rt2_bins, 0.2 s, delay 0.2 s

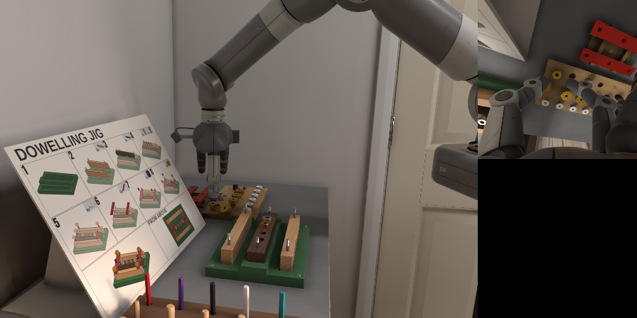R 605 -308 933, -1 -5 -100, -12 -99 5, 29, tips 0 -27 176, 30 125 156, 0 25 178, -30 122 159. Base. Camera 743 673 1243, -20 -95 -23, -98 20 2

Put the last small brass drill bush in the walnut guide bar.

0 128 127 127 128 128 128 208 128 128 128 128 128 128 128 128 128 128 128 128 128 128 128
